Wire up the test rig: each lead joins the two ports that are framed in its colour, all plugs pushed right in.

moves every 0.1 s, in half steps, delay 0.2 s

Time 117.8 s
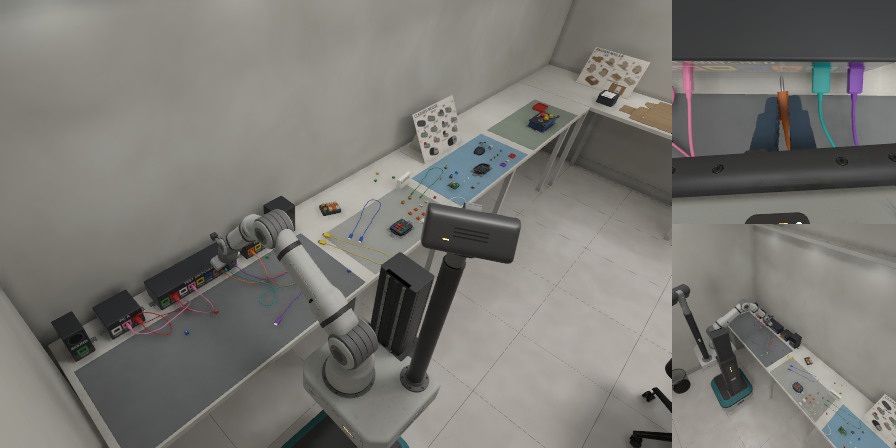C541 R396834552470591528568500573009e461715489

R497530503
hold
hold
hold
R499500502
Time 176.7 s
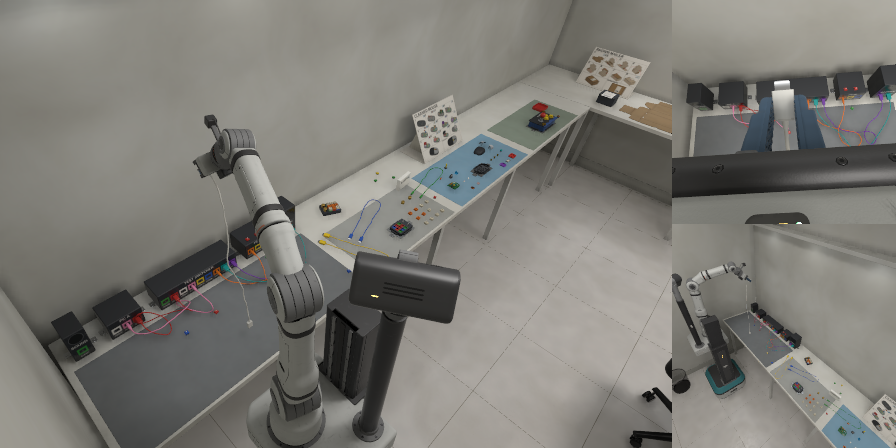C541 R414673495449569551570499571019e485662388

R441596488495500496500
R441596488495500496500
R442596487495500496500
R442598487495498496500
R442598487495498496500
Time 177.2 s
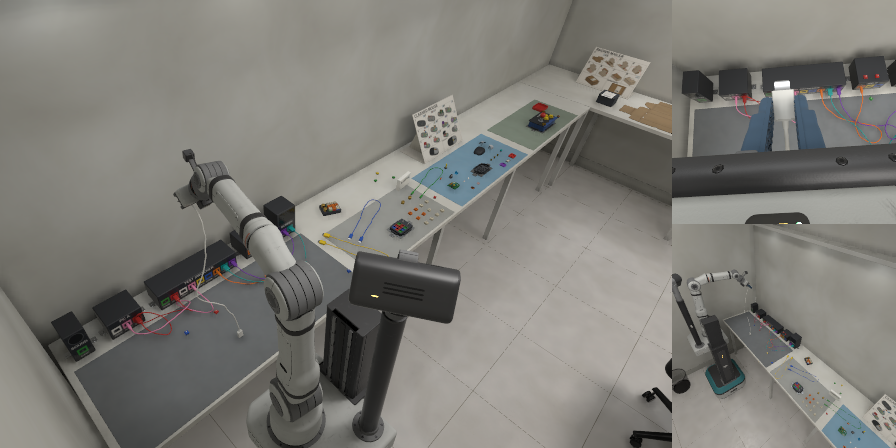C541 R399698492452573548571499571019e483662391

R442596487495500496500
R441596488495500496500
R441596488495500496500
R442596487495500496500
R442596487495500496500
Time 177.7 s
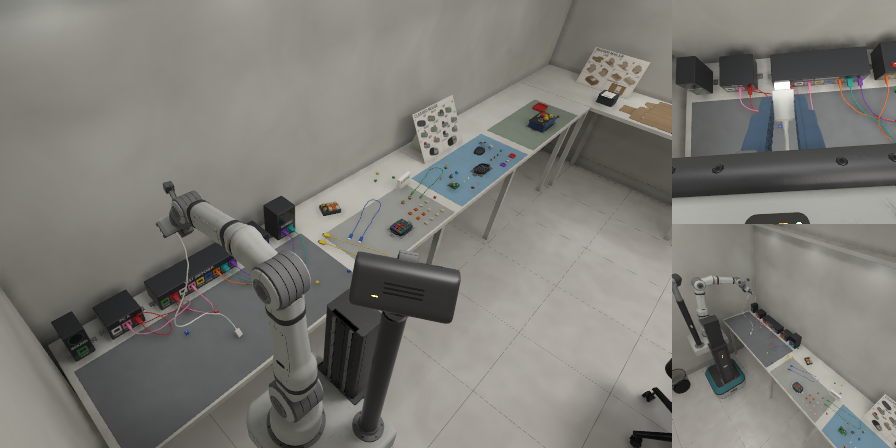C541 R384724489455577545571499571019e475663398

R442596487495500496500
R442596487494500495500
R444596487
R444596487495500497500
R442596487495498496500
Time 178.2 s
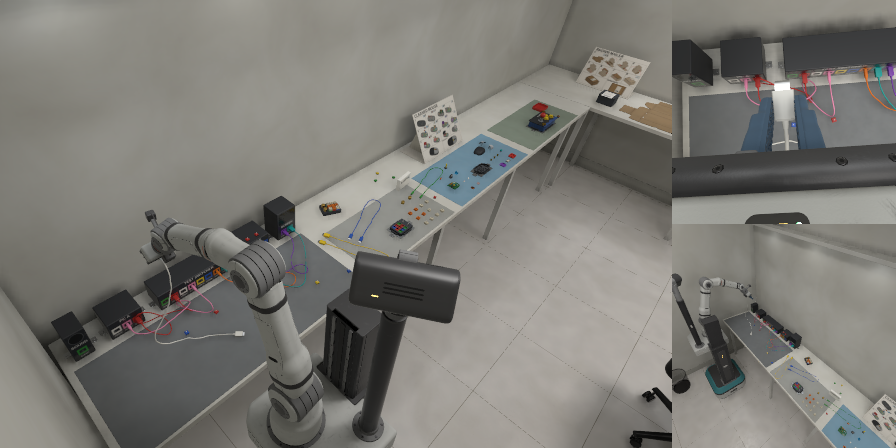C541 R370746486459581542571499571019e464666406

R441596488495500496500
R442596487495500496500
R442596487495500496500
R442596487495500496500
R442598487495500496500
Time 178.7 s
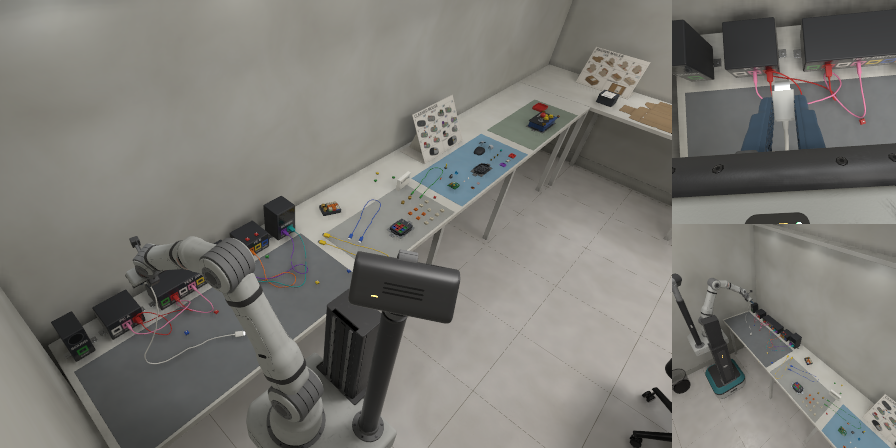C541 R354774482462584538571499571019e442676417

R444596487495500496500
R444594487495500497500
R442594487495500497500
R442596487495500496500
R444596487495500496500
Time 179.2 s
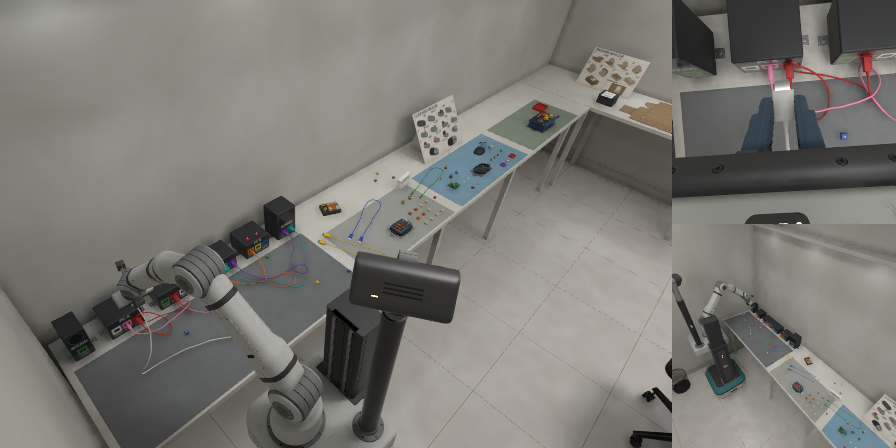C541 R339799479466587534571500571019e423691424

R448594489495500496500
R451590491
R459584494496498498500
R465580495
R474572499498500499500
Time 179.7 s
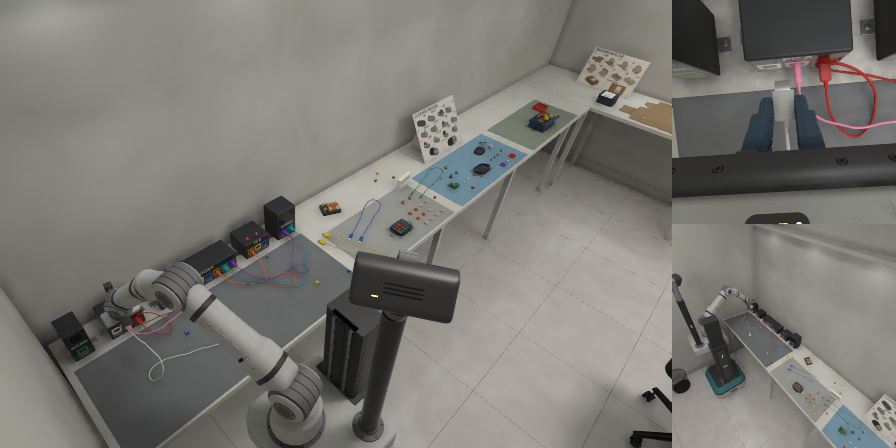C541 R327821477469590532571500570019e410707427

R479568502
R487558505
R493546506
R498524504500500500500
R500508500
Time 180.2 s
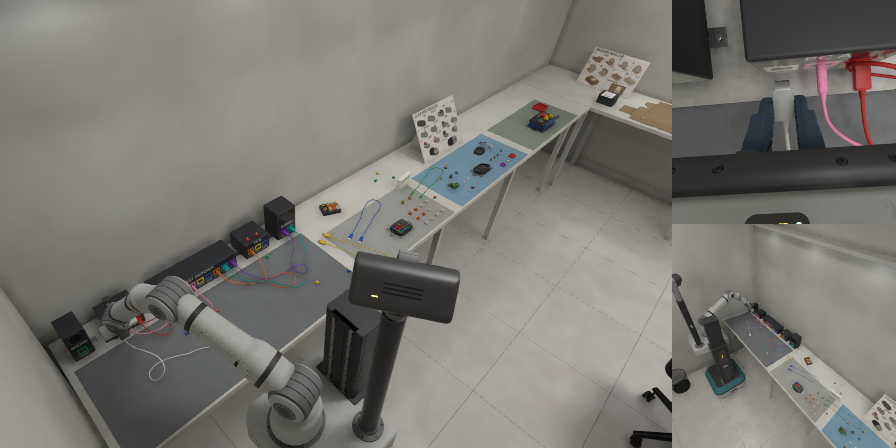C541 R321840477470590530571500571019e401725430

hold
R500500500
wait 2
R497500503
R492502507
R491502509
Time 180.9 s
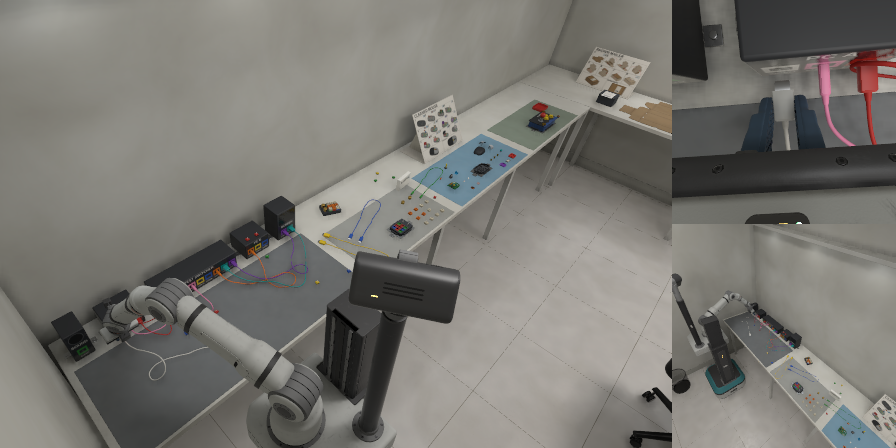C541 R320841477470590530571500571019e401726430

R494500508
R495498506
R495500506
R492500507
R492500507
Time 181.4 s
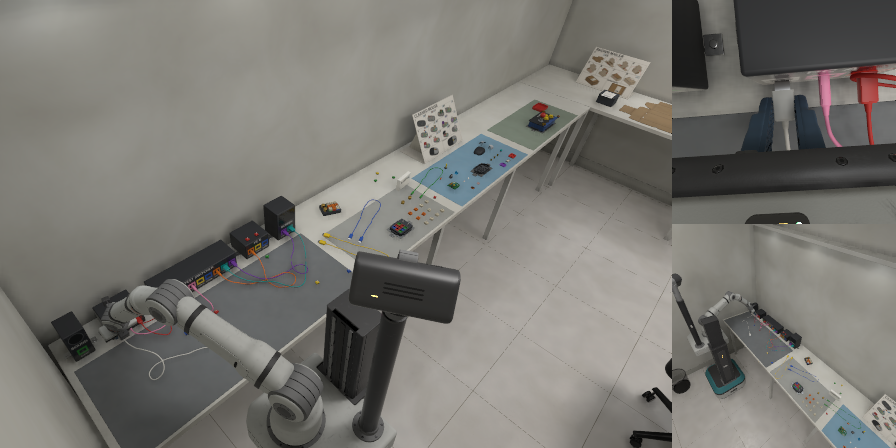C541 R319841479470591530571500571019e400728431

hold
hold
R490500511
R486502516503500503500
R483502518505500504500
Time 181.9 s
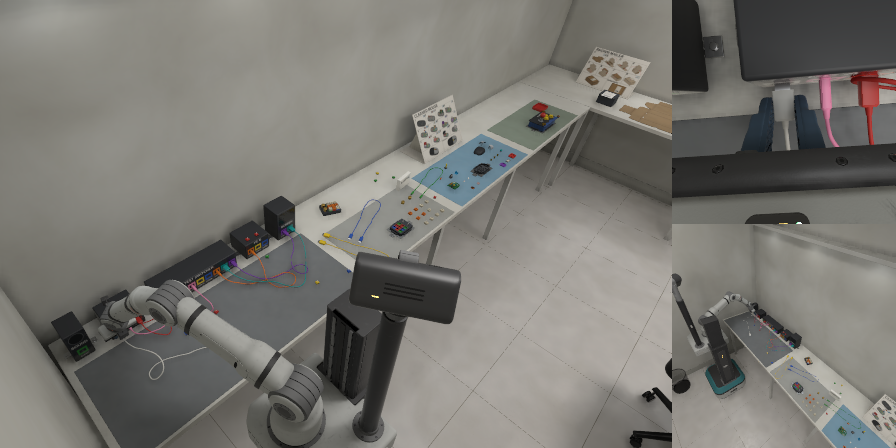C541 R318841480471591530571500571019e400729432

R480504519506500505500
R482504520
R487502514
R491502509501500503500
R496500505500500500500
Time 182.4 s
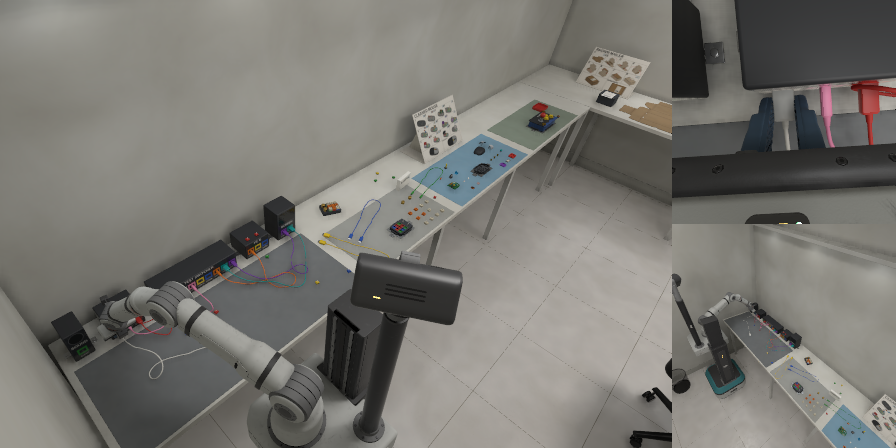C541 R317841481470590531571499571019e399731432

R497500503
hold
hold
R499500502499500502500
R499498502498500499510
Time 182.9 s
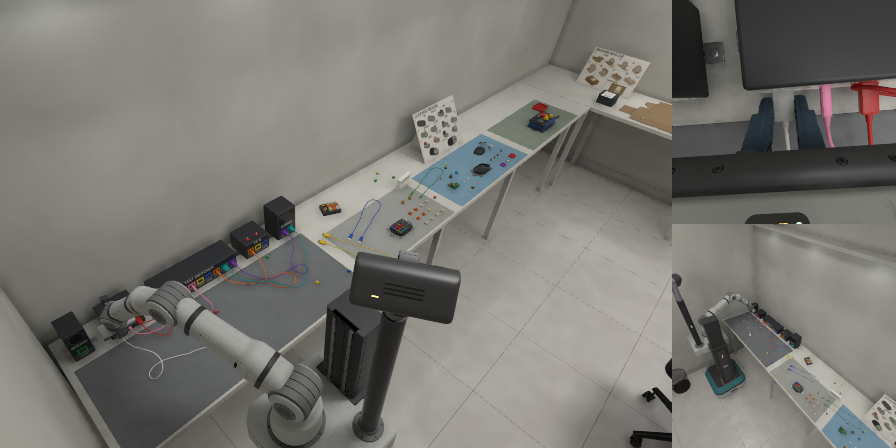C541 R317841481470590531571499571019e400730432

R500498500
hold
hold
R500496500
R503476497
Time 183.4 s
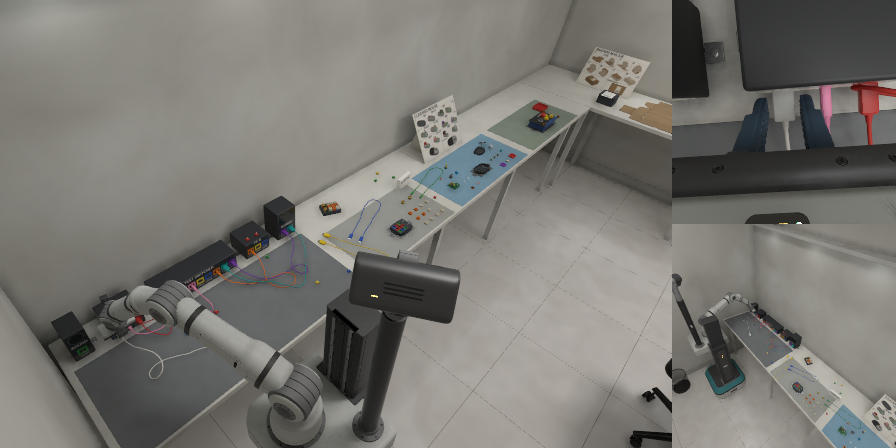C541 R317841481471591530571499571029e400730432

R514456493
R539444492500504500500
R567450493500508500503
R591468498500510500500
R607488503500512500500
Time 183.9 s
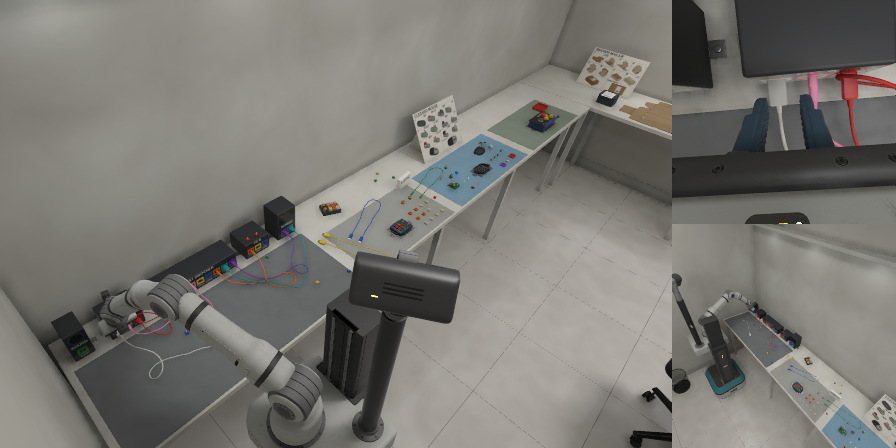C541 R324831479471591531572499569029e405718430

R615502505500514500500
R616506505500516500500
R619506504498516499500
R616506505498514499504
R612506505500514500500
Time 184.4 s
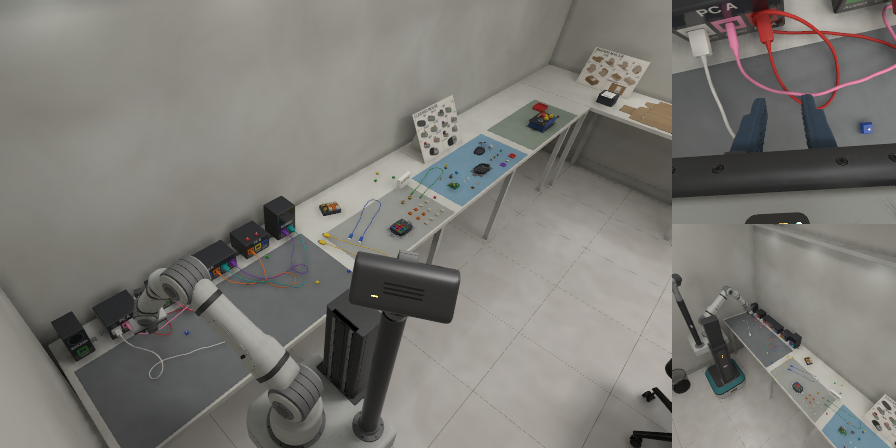C541 R354830480475591534580500560032e416703432

R606508505500514500500
R587506503500512500500
R565504502500508500500
R535504501
R513502500
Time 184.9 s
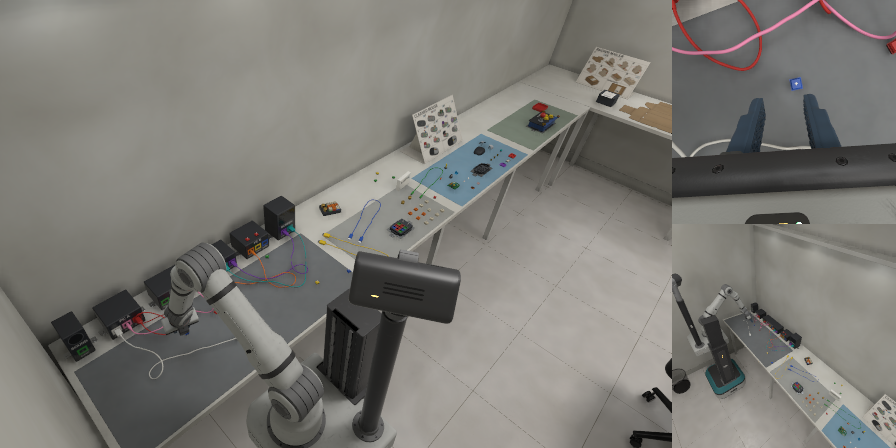C541 R378832481478591536586500551036e425696435

hold
hold
R493514510501496498497
R485532522501492498491
R481552531498488499500
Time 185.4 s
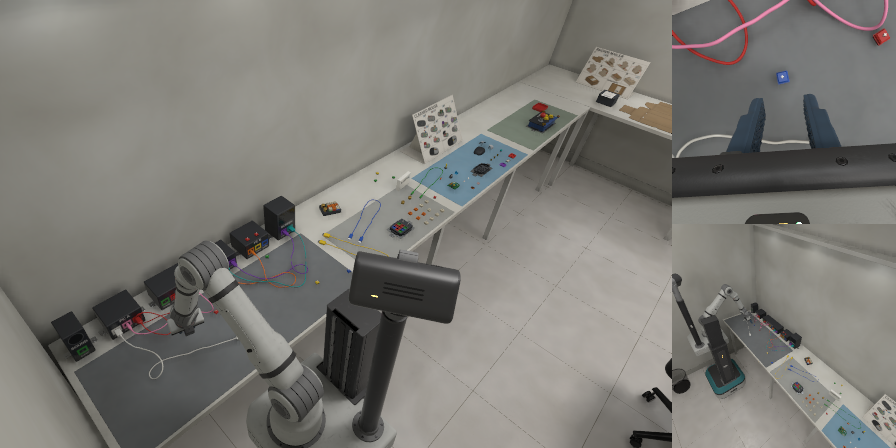C541 R379833482478590537586500552036e425697436

R480558535500484500500
R484554526500488500500
R489546515500492500500
R493530506
R498516504
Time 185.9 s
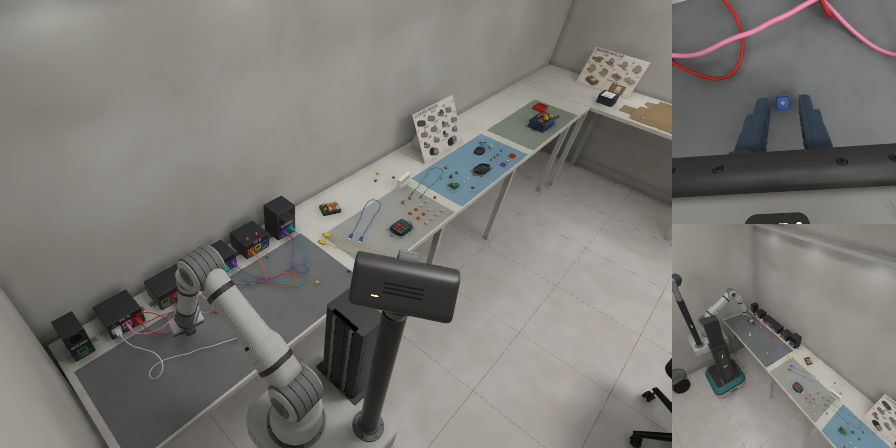C541 R375846489475591534580500560027e420709444

R500506500
hold
hold
R498498499500500500482
hold
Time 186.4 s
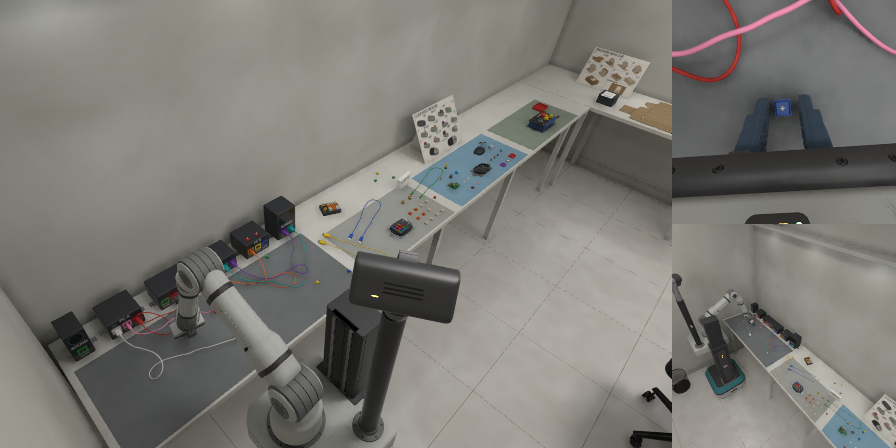C541 R375849489475591534580500560027e419711445

hold
hold
hold
hold
R499478502500500500504
R497458505
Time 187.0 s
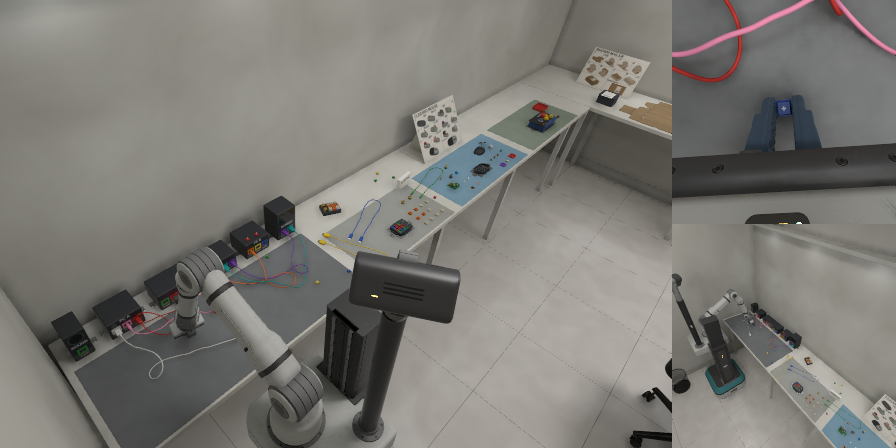C541 R375848489475591534580500560014e419711445

R492456512
R486468516
R480476519
R479474521
R480474524
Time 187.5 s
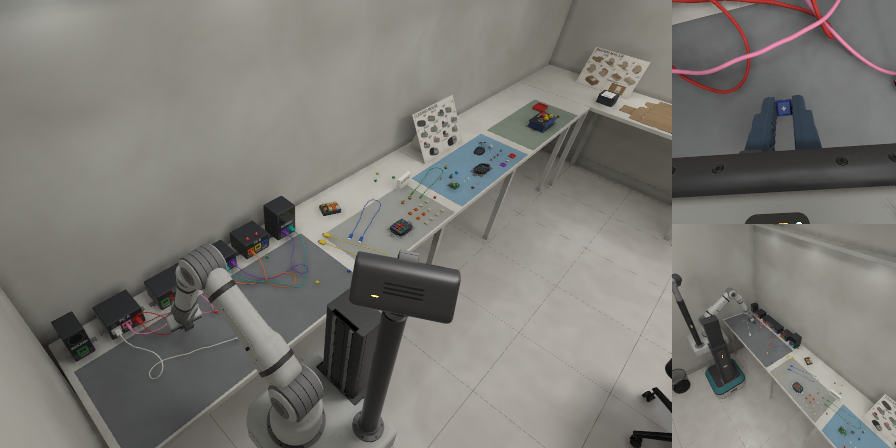C541 R372840492475591534580500560014e422706443

R476474528
R472476531500498500500
R469478534
R468478536500498500500
R458470544500496500500
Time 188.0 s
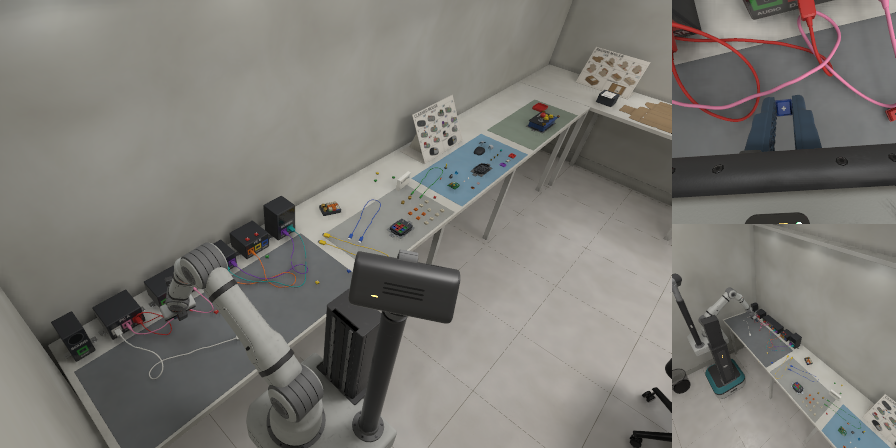C541 R366833499474591534579500561014e423706444

R445462558500494500500
R437458570500490500500
R434458571500486500500
R440470563500486500500
R449486553502488501500
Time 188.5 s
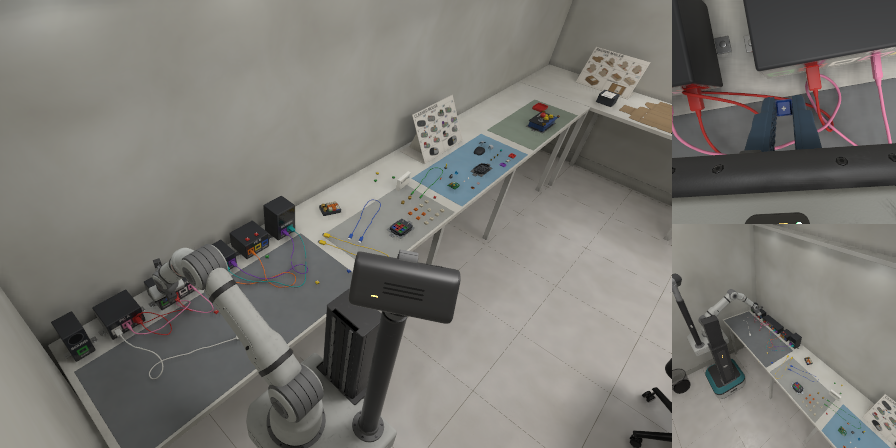C541 R351824514472591531575500566014e421712448

R468512536502492501500
R485528517
R497530505
R499518502
R500508500
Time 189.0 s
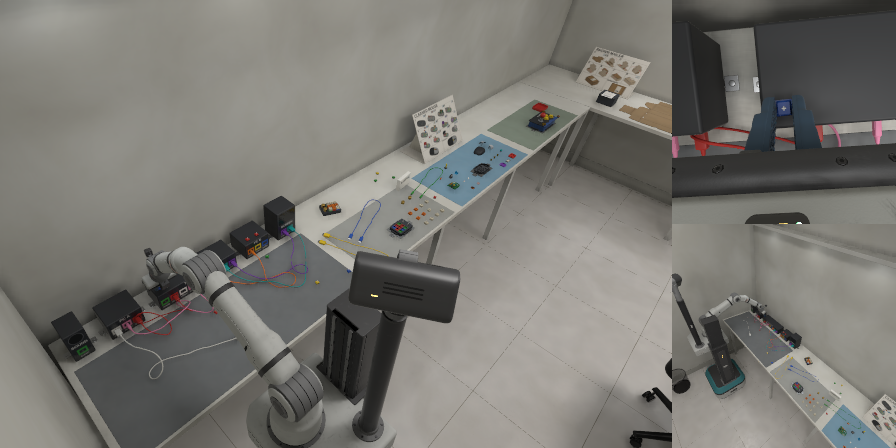C541 R344827522470591530571500571014e418722452

hold
hold
R500500500500500500510
R500500500500500500507
hold
hold
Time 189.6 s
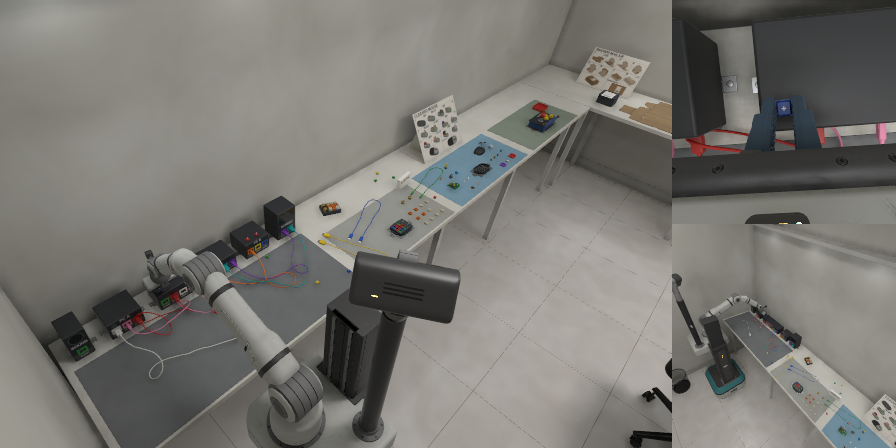C541 R344828522470591530571500571018e418723453

R501494498
R504476495
R509454491500500500512
R516434483
R523428478498500499519
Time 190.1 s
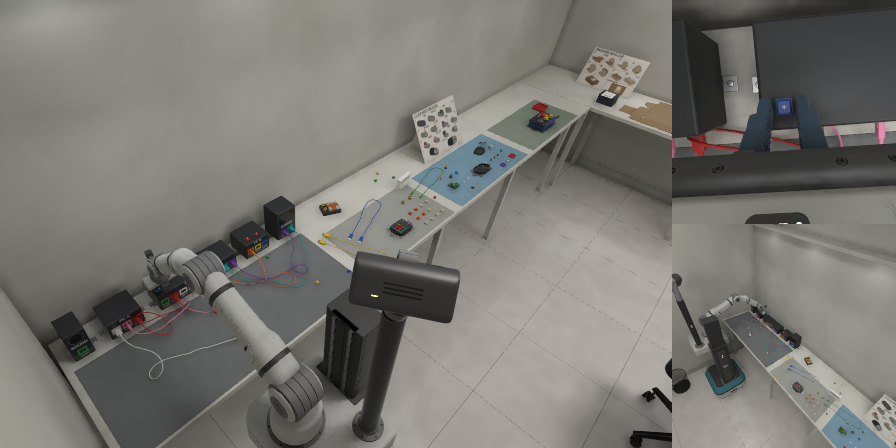C541 R344825522470591530571500571021e419719451

R521438479
R516458483
hold
hold
R500500500
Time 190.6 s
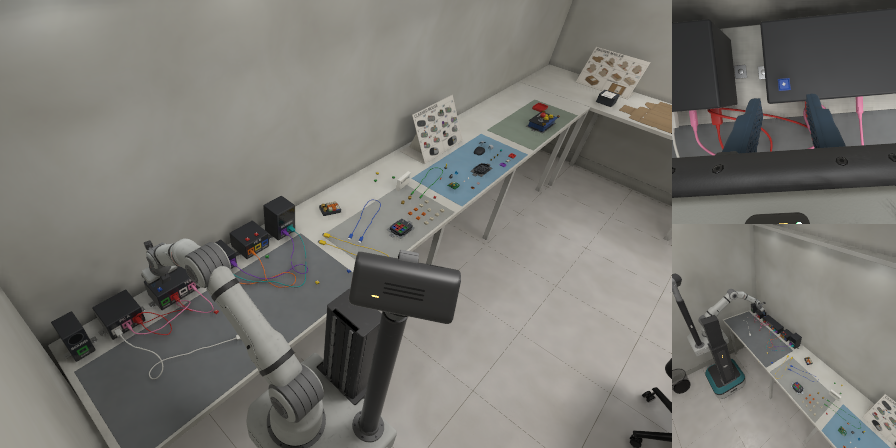C541 R349810517470591530571500571040e424707447

hold
hold
B497500500
B492500500
B486500501
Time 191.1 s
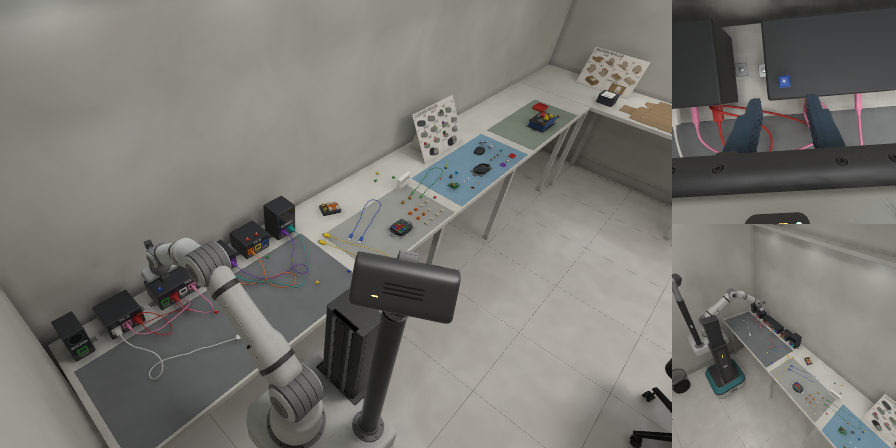C541 R349810517471591530571500571040e424707447

B481500501
B476500502
B471500503
B467500503
B463500504
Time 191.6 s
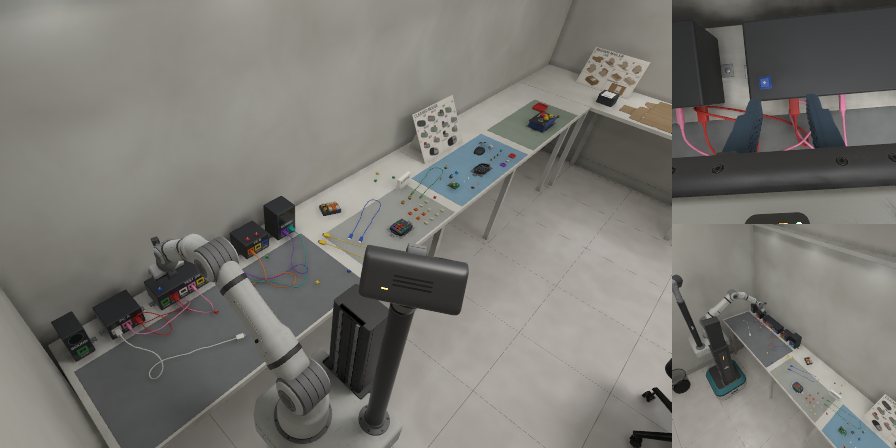C541 R355810522471591530571500571040e430707452

B458500505
B454499506
B452499506
B449499506
B447499505
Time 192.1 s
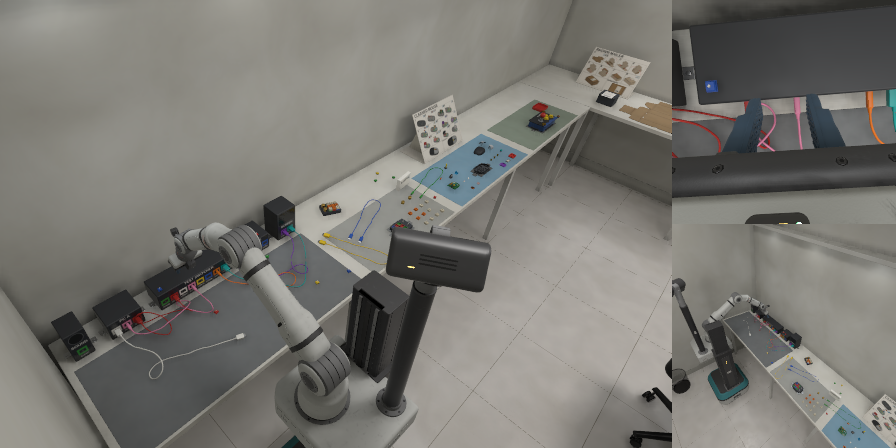C541 R370810537470591529570500571040e447707469

B445499504
B444499504
B443499504
B443499503
B444499502
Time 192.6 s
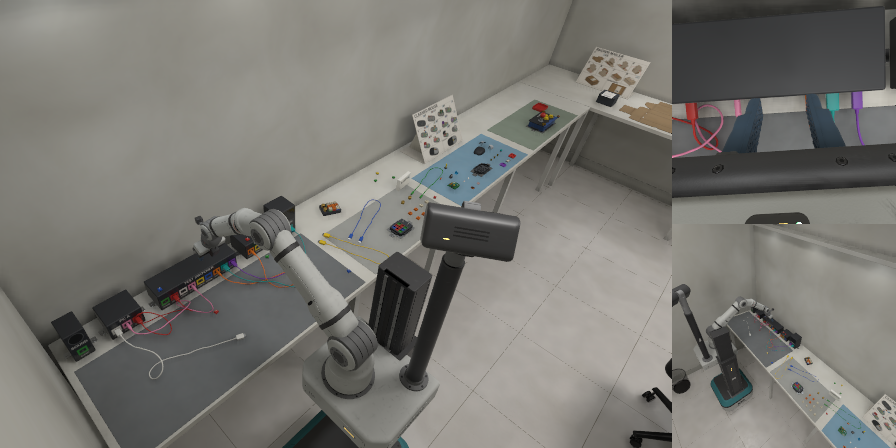C541 R387810553470591529569500572040e463707484

B445499502
B446499501
B448499501
B450499500
B453499500
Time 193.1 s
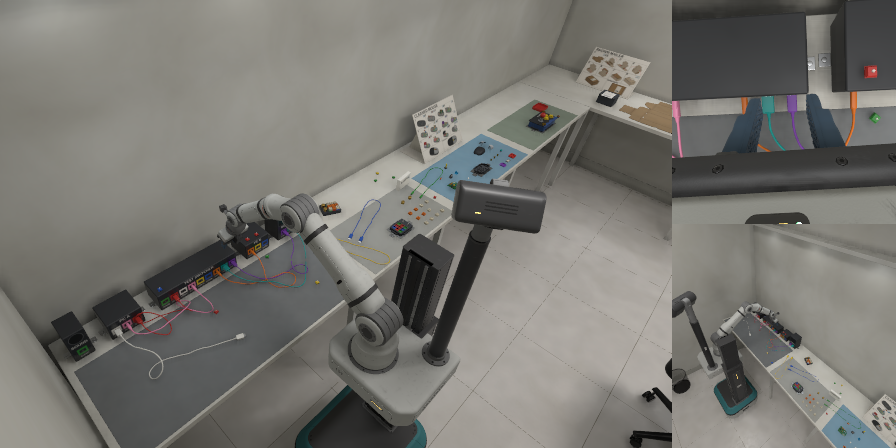C541 R407810573469591528568500573040e486707507

B457498499
B461498499
B465498498
B469498497
B474498496
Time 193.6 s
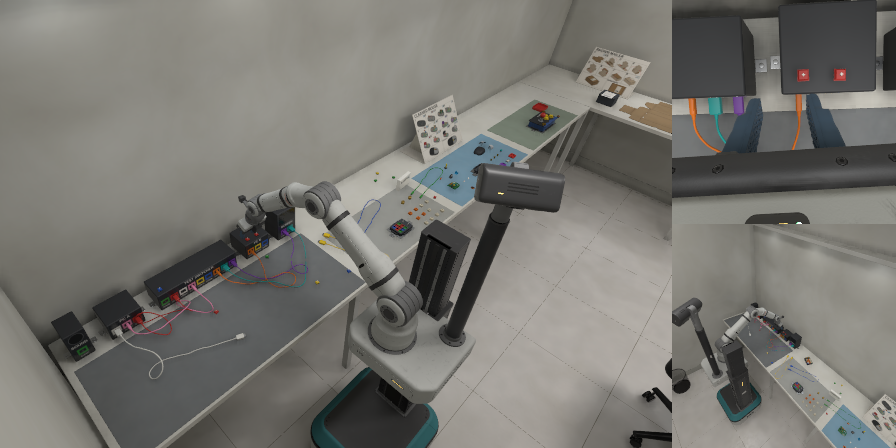C541 R422810587469591528567500574040e501707521

B479498495
B485498494
B490498494
hold
hold
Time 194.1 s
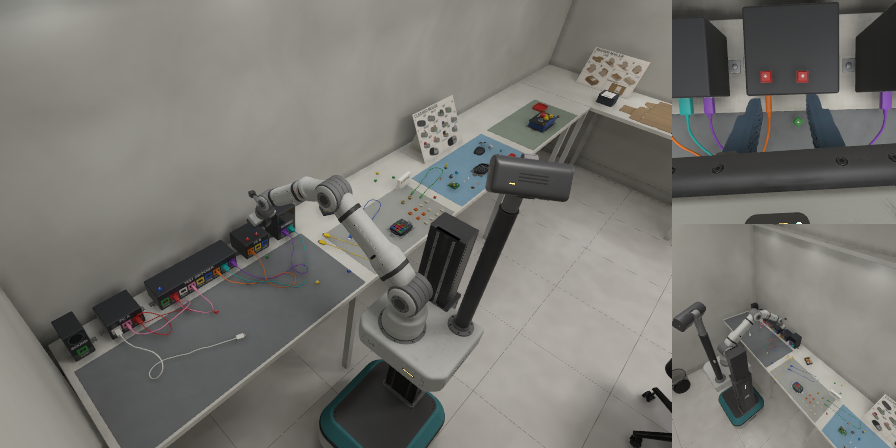C541 R429810594469591528567500574040e507707528

hold
hold
hold
hold
R497504477500512500500 B500500500
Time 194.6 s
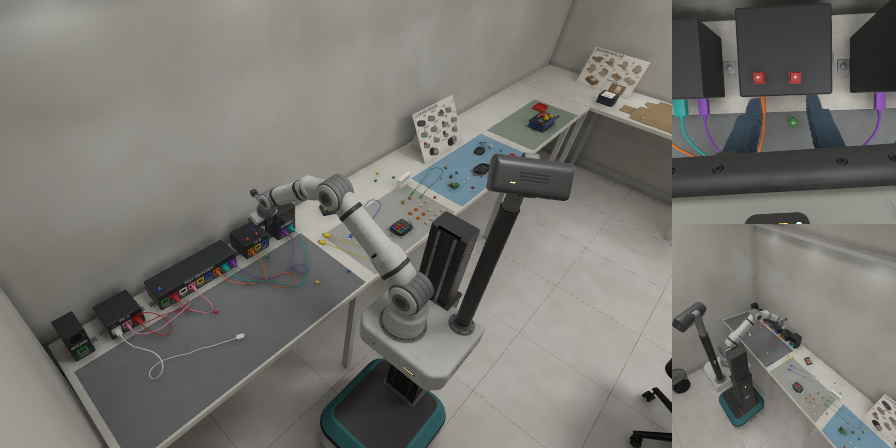C541 R430810595469591528567500574040e508707529

R496510452500524500500
R491514423500538500500
R490516407500548500500
R489520396500556500500
R490522394500558500500
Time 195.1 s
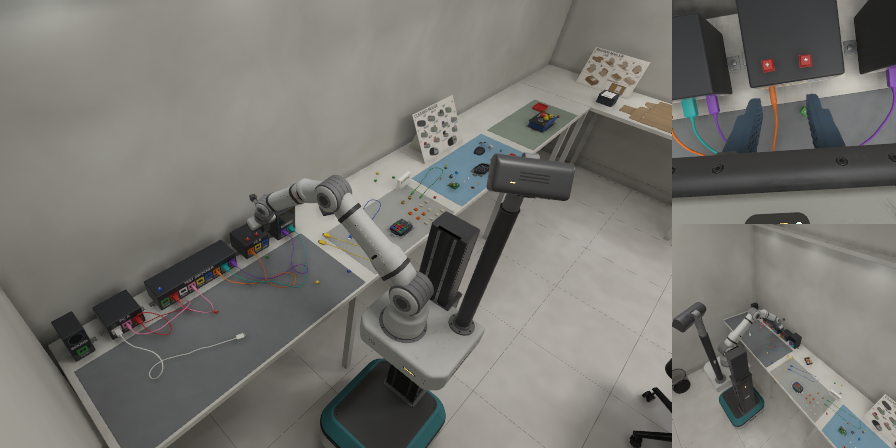C541 R429812584475591533581500559040e504704520

R490522394500558500500
R490522392499558502500
R491522390499558502500
R491522390500558500500
R491522390500558500500
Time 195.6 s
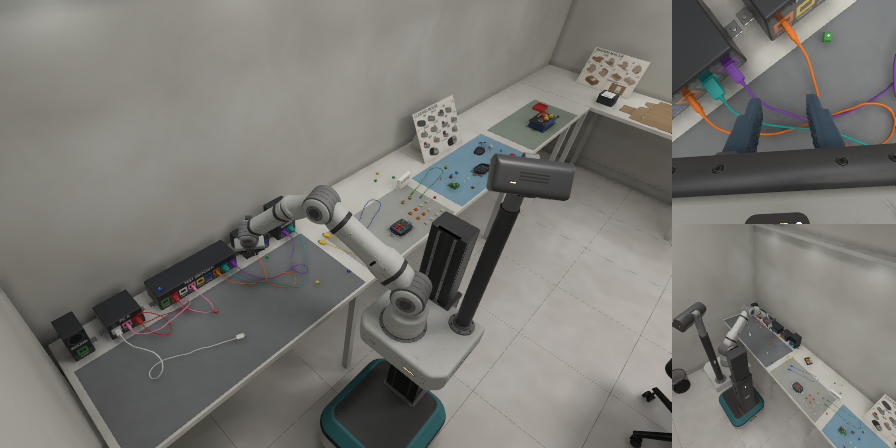C541 R426818557494591542599500513040e494706505

R491522390500556500500
R492524388500556500500
R492524388500558500500
R490522388499558502500
R490522388497556501500
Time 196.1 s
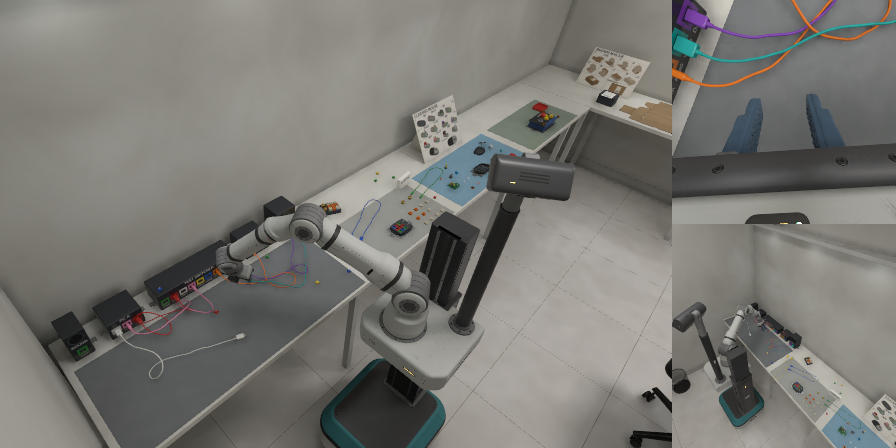C541 R424824528516590540593500463040e485714490

R490522388498556499500
R490522388500556500500
R491522390500554500500
R491520396500552500500
R492516417498542499500
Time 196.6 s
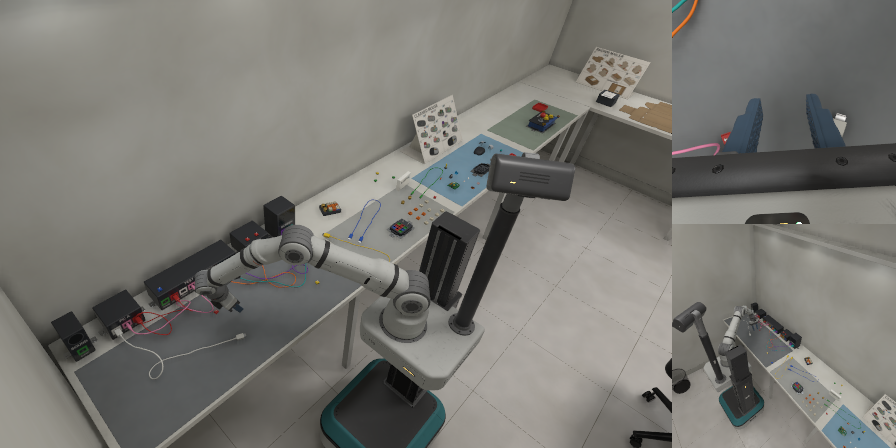C541 R422829499533590527563501422040e478725479

R495512440497530501500
R498506471499516502500
hold
R500500500
hold
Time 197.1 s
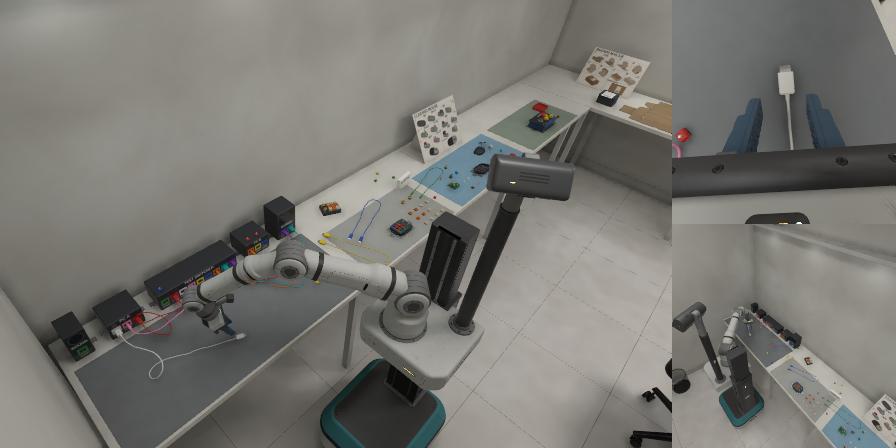C541 R420833483539591517539500408040e476730474

R502502501500500500497
R507516503
R515532507500498500493
R524550509
R528560511498496499500
R521560507
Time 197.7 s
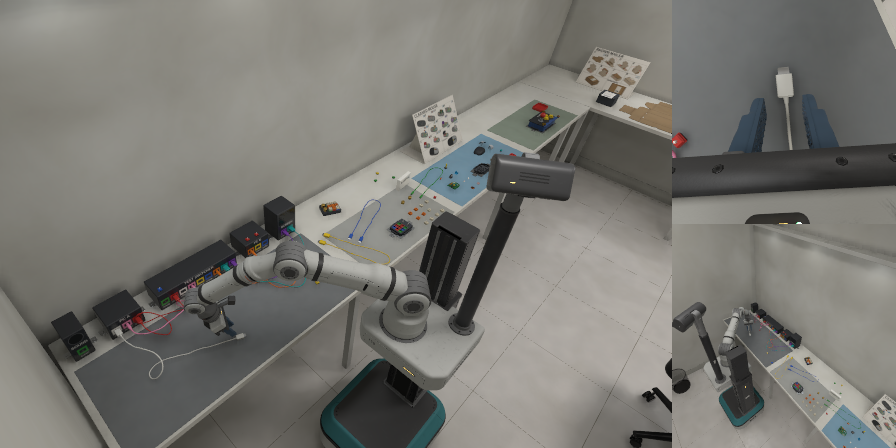C541 R422837483539591517539500408033e476732475

R511548505
R505530503
R502516501
hold
hold
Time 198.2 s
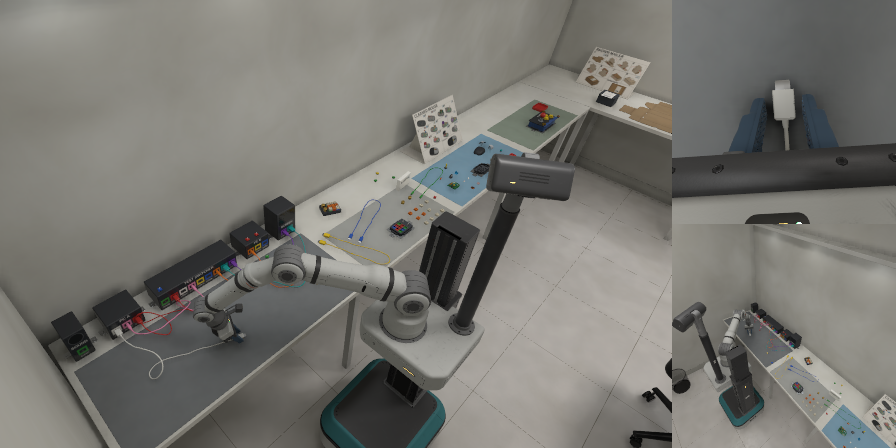C541 R426849485539591517541499409033e474737475

R500504500
R500504500500500500467
hold
hold
hold
hold
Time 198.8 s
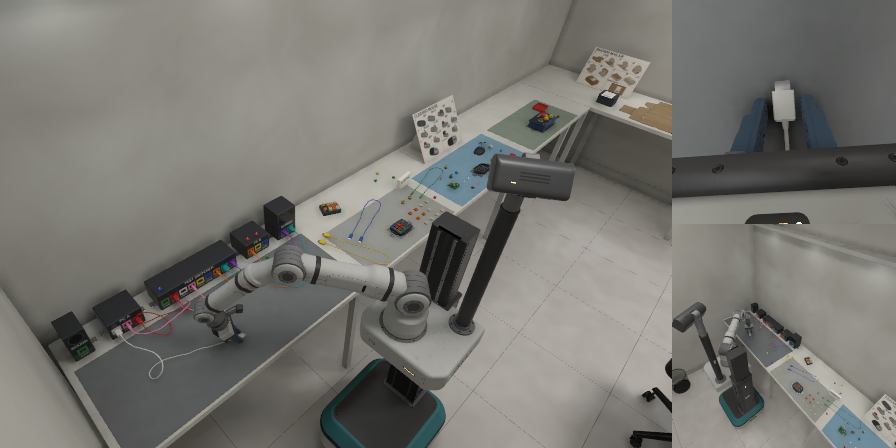C541 R426849485539591517540500409022e474737475

hold
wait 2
R494482504500496500500
R483460512500488500500
R463438527500474500500
R446434541500460500500
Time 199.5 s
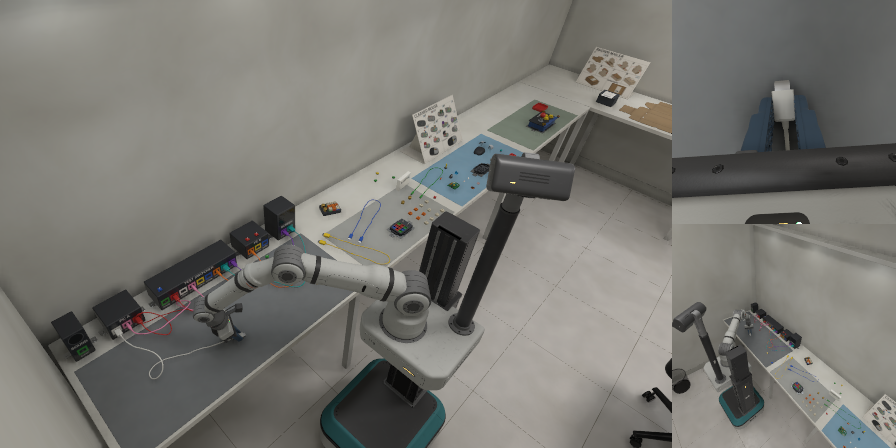C541 R425847485539591518542500409019e474736475

R430434551500450500500
R421438556502444501500
R418442559502438501500
R418446559502436501500
R421458556502434501500
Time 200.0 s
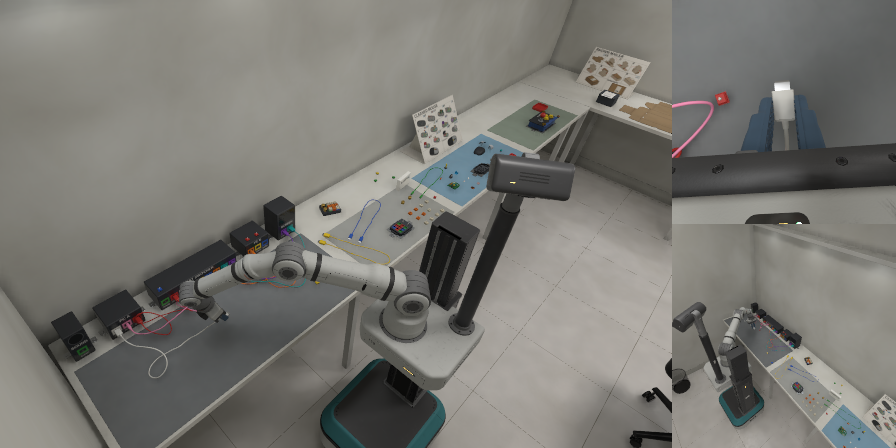C541 R407829499526591533578500438019e475735478

R426468552502434501500
R433480546502434501500
R438488544502434501500
R442500539500434500500
R446506535500434500500
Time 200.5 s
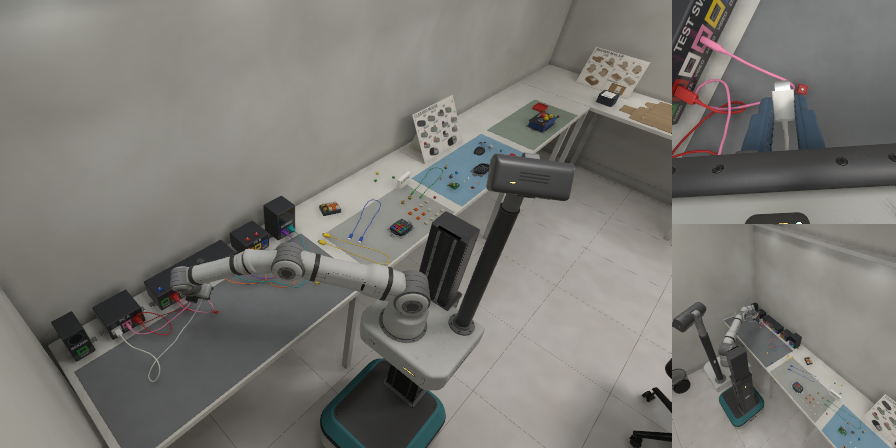C541 R388822512503590543600500492019e474739481

R451514535500434500500
R453520531501434503500
R453530531501434503500
R455538530499438502500
R461550526500450500500
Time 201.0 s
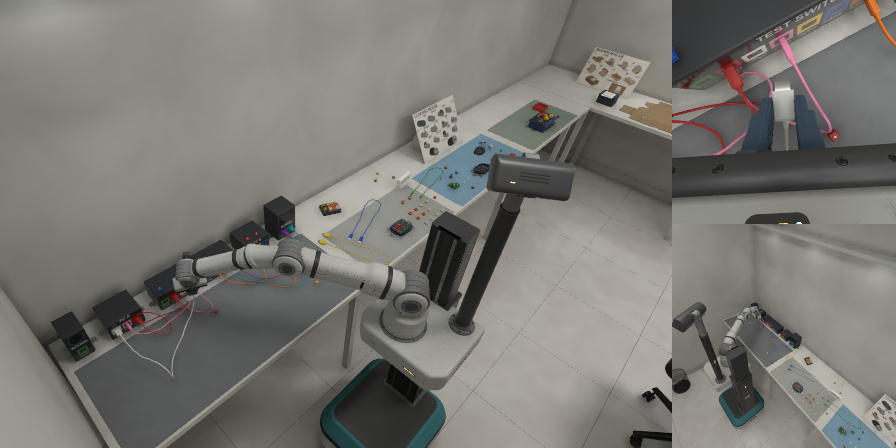C541 R375826520478590538587501549019e474741488

R470558521500464500500
R481556513500480500500
R491546509
R498528504
hold
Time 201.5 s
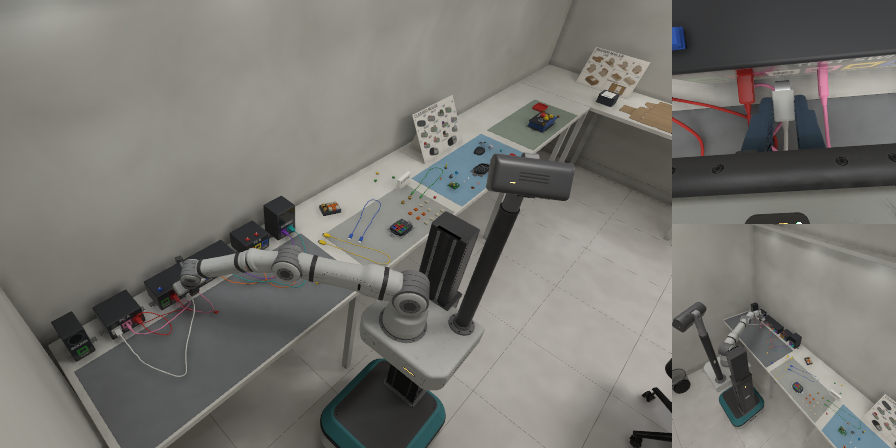C541 R368839525469590530570501571019e473756493

hold
hold
R500500500
hold
R499502502
R498502504502500501500
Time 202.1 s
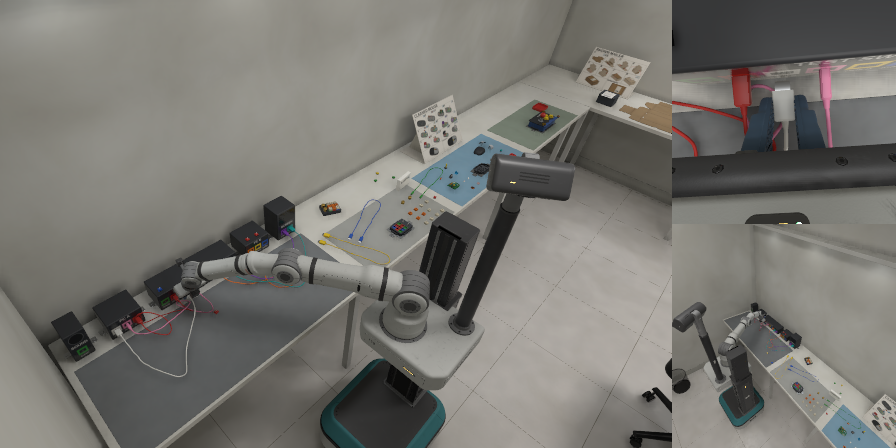C541 R368841525469590530571501571019e473757493

R496502505
R495500506
R495500506
R494498508
R492500507
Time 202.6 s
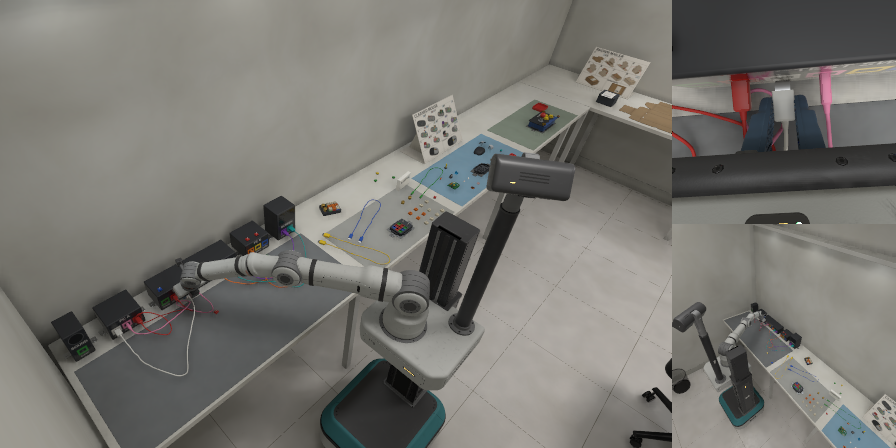C541 R367841527469590530571501571019e473761493

R492498507
R493498506
hold
hold
hold
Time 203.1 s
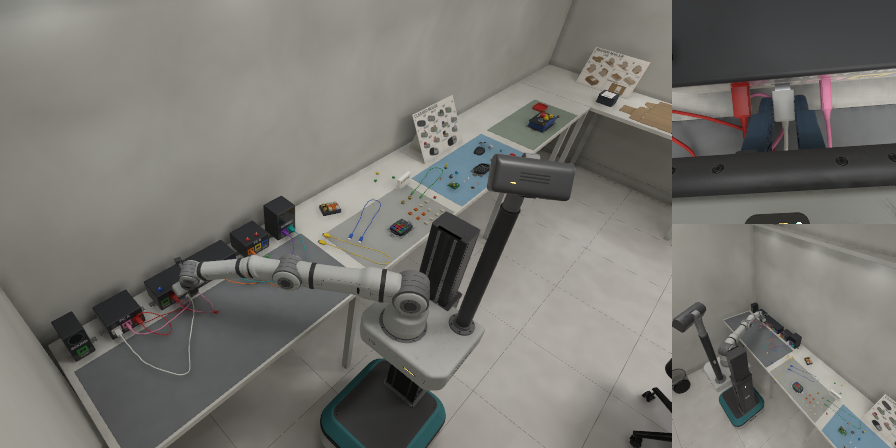C541 R366841527469590530571500571019e473766494

R490500511503500503500
R487500514
R486500516505500504500e505568504
R486502516e513572501
hold
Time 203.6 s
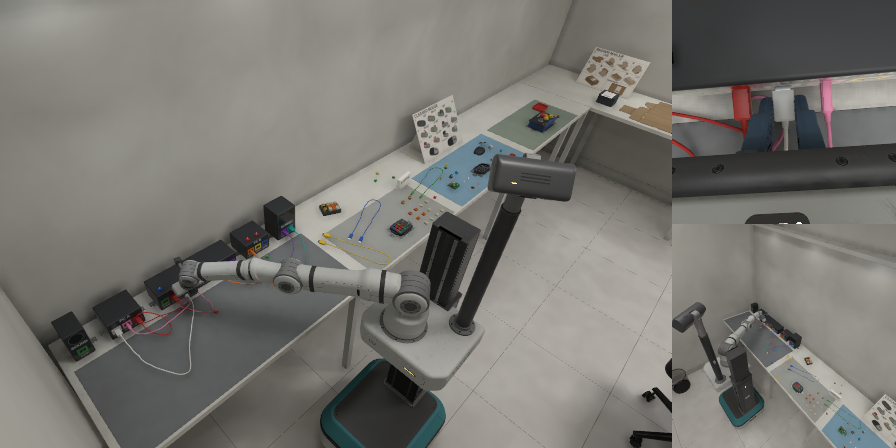C541 R365841528469590531571500571019e473774494

hold
hold
R488500516504500506500e500490504
R484500521505500509500e500474504
R479502526507500510500e502478505
